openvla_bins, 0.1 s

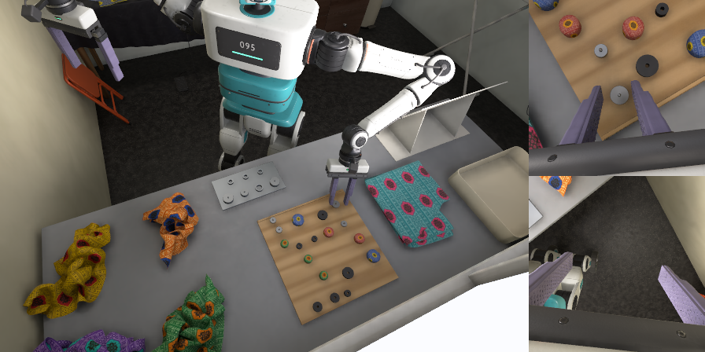R -466 -299 779, -4 52 85, -94 -31 14, 128. L 269 89 1018, -4 82 57, -100 -3 -3, 43. Base. Camera 954, 5 -52 -85

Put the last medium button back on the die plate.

128 128 128 128 128 128 255 127 130 130 128 128 128 85 128 128 128
